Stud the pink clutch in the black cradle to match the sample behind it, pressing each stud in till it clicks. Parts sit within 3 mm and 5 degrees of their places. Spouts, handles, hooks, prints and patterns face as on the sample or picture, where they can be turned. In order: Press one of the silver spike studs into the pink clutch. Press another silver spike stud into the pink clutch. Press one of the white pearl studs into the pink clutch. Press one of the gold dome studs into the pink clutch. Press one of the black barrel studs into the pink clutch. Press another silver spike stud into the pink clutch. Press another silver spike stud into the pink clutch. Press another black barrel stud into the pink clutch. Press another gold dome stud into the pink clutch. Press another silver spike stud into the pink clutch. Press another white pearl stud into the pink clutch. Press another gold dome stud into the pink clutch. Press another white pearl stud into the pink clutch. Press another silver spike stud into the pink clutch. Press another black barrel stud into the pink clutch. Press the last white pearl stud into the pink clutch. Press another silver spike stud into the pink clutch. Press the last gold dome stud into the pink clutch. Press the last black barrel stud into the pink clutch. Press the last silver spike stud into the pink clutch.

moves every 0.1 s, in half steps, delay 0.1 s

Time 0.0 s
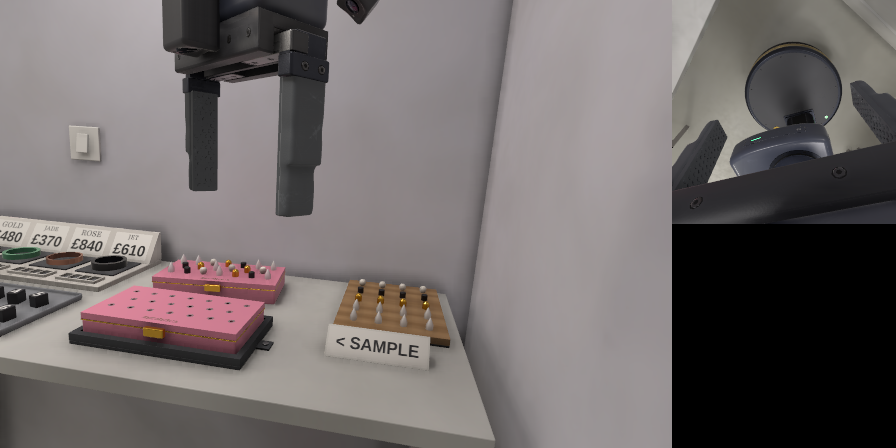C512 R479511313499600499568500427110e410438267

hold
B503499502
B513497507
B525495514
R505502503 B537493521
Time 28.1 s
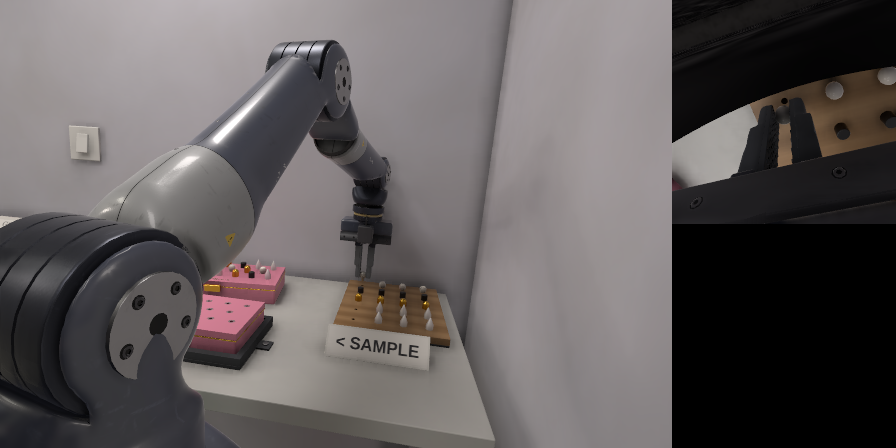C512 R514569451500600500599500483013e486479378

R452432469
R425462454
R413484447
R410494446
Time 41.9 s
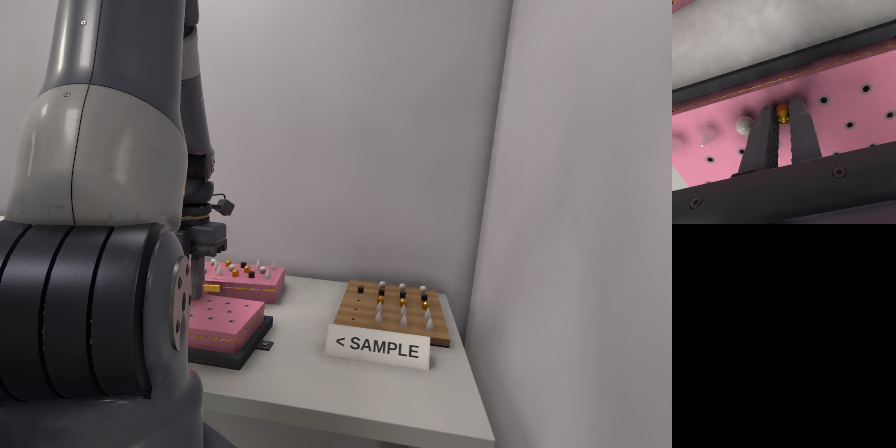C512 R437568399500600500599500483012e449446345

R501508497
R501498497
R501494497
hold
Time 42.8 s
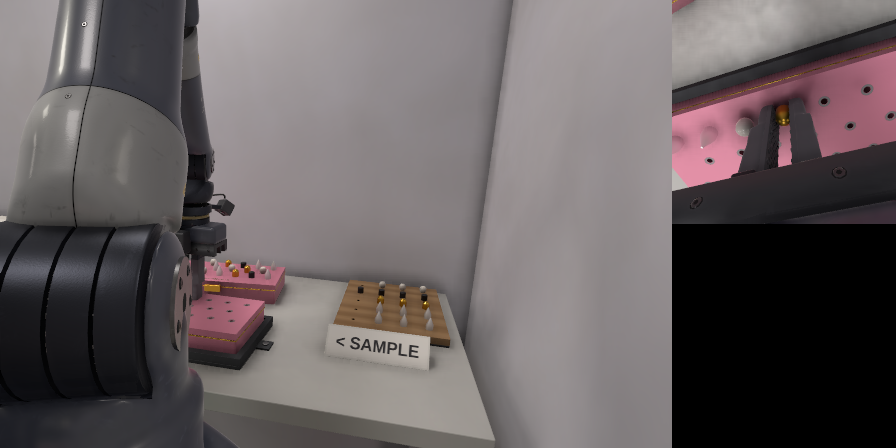C512 R437567399500600500599500483012e449446344

R501494497
hold
hold
hold
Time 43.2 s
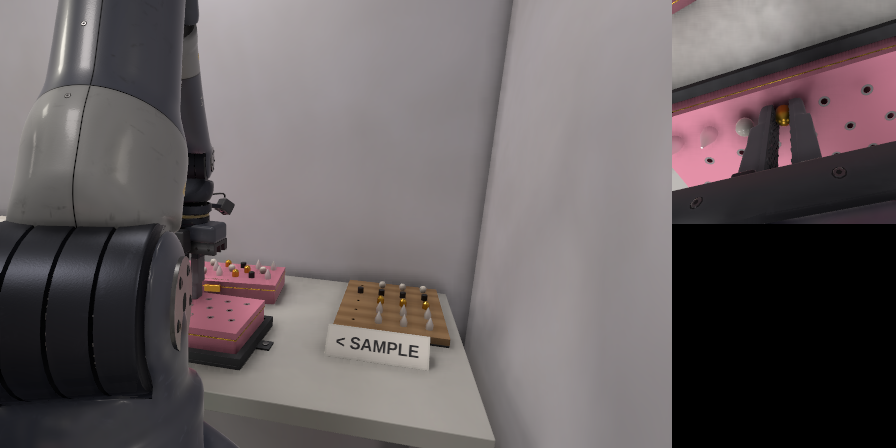C512 R437567399500600500599500483012e449446344

R502500499
R502504499500500500510
R501502497500500500509
R501500497
hold
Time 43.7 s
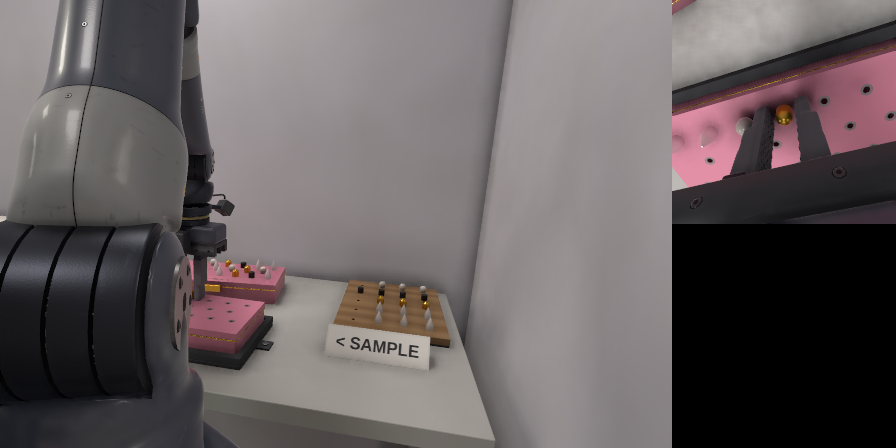C512 R437568399500600500599500483021e449446344

R502496499
R501478497
R504458500
R523448508
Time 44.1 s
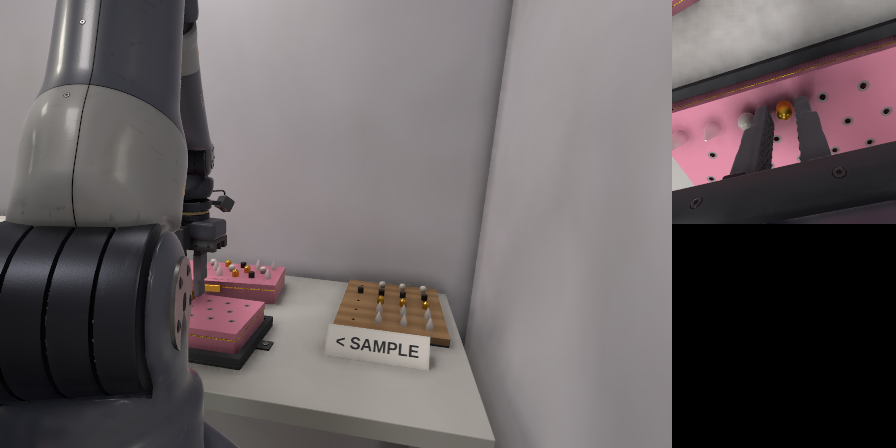C512 R437564400500600500599500483021e449445343

R547452520
R570472533
R583496542
R591506547
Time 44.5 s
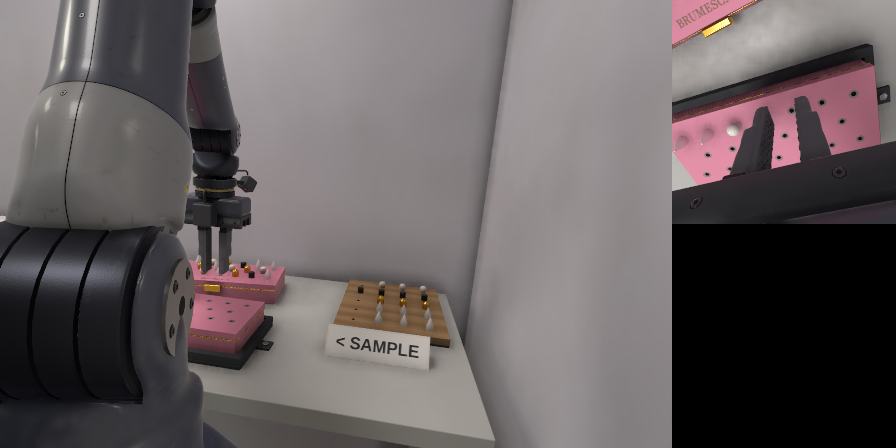C512 R448557405500600500599500483021e453444340

R592506546
R594506545
R592506544
R590506545
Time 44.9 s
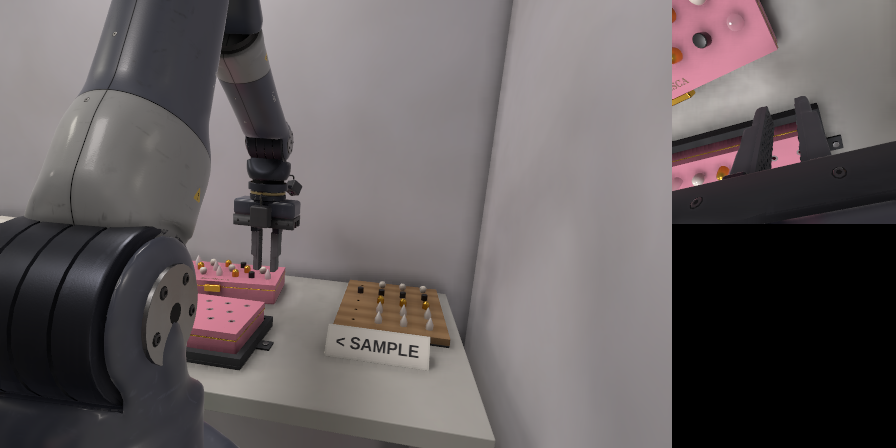C512 R469558416499600500599500483021e461448348

R590506545
R592506544
R592506544
R589506543
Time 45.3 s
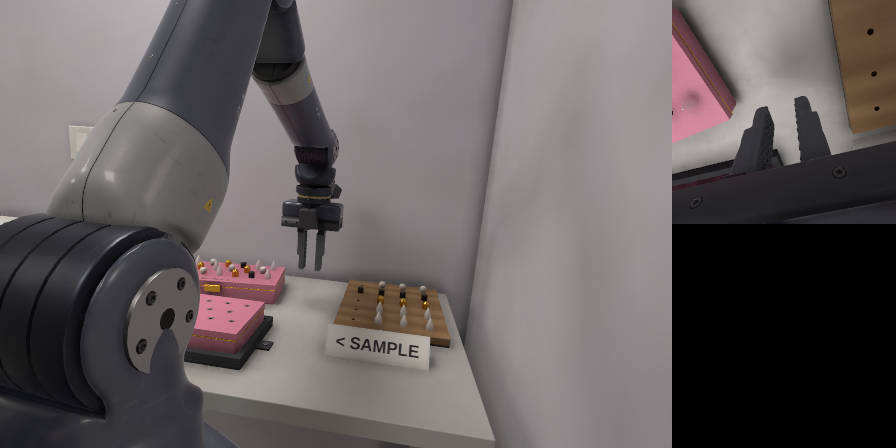C512 R488560427499600500599501483021e470454357

R589508543
R585516541
R576528536
R553532526
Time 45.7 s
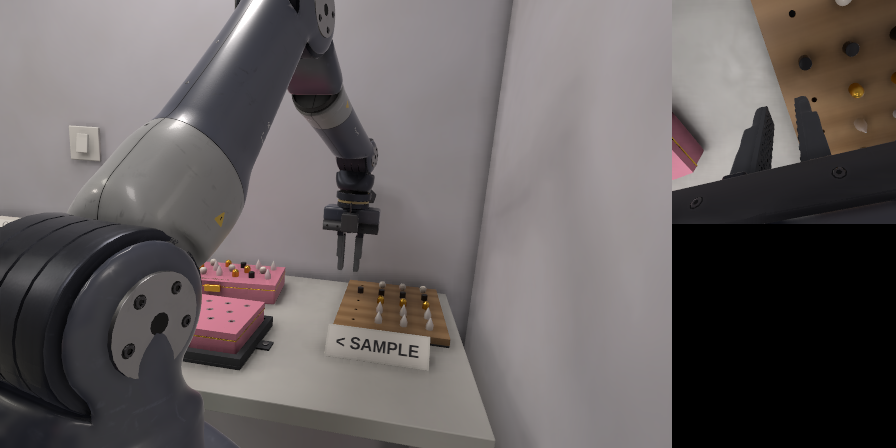C512 R507563436499600500599501483021e480463366

R530530514
R512516505
R504504500
hold
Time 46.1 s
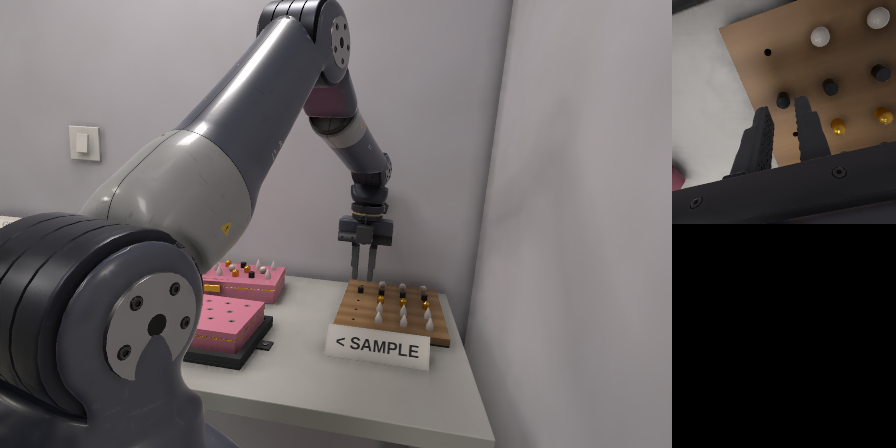C512 R513568440500600500599500483021e485470371

hold
R499498498
hold
hold
R496498497
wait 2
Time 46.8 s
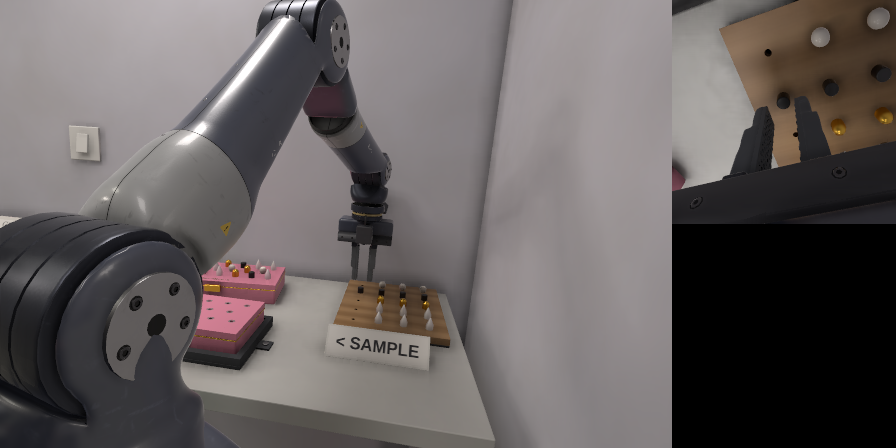C512 R513568440500600500599500483021e484470371

hold
R501512497
R501528497
R501532497
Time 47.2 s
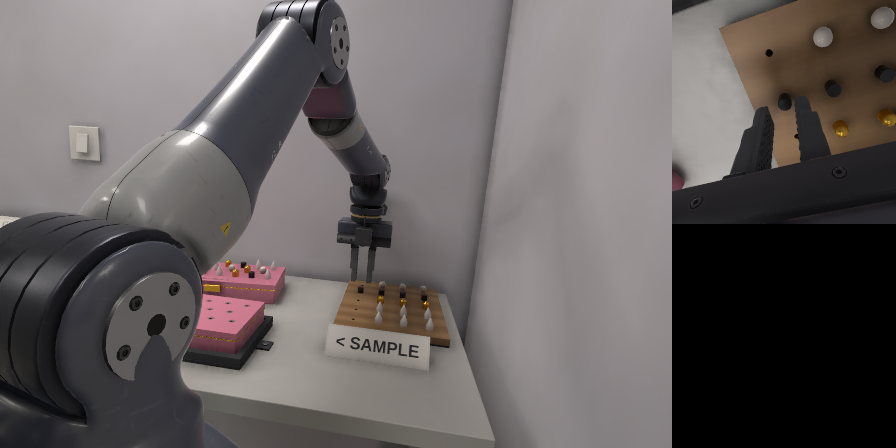C512 R513571440500600500599500483021e484470371

R501524497
R501512497
hold
hold
